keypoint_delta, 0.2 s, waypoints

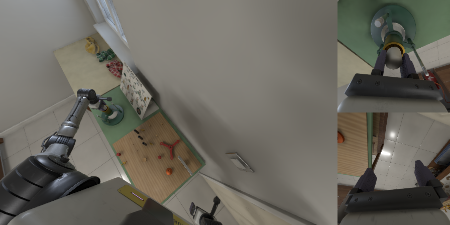R 172 758 -269, 0 100 0, 89 0 -46, 94. L -505 777 363, 1 100 -1, -6 -1 -100, 36. Base. Head 27 68. Camera 961, 0 93 38, 100 0 0

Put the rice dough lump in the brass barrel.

R500500500 L500510500500501505500501496 B500500500
